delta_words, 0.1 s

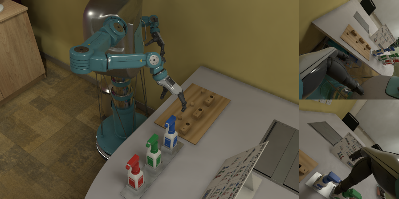R 96 939 966, 1 100 0, 80 -1 -60, 96, tips 15 -12 123, 21 104 125, 4 106 126. L 17 1097 1598, -46 22 -86, -77 -58 27, 96, tips 15 12 123, 21 -106 124, 4 -106 125. Base. Camera 1281, -1 69 72, 100 1 0

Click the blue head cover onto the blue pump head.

done
